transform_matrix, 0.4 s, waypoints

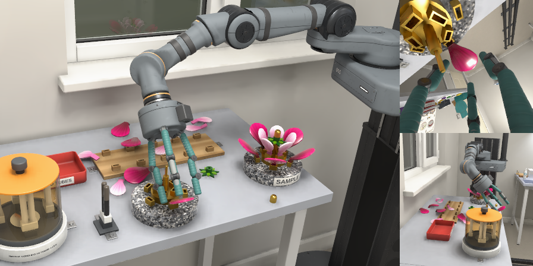R 685 266 101, -10 70 -71, -96 -24 -10, 74. Base. Camera 950 1155 746, -28 -84 -47, -96 28 7
matrix: 0.244 -0.964 -0.103 0.685 -0.670 -0.244 0.701 0.266 -0.702 -0.102 -0.705 0.101; gripper: 0.074
base: 0.000 0.000 0.000

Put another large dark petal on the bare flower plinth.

matrix: 0.195 -0.980 -0.045 0.694 -0.751 -0.179 0.636 0.219 -0.631 -0.090 -0.770 0.127; gripper: 0.077
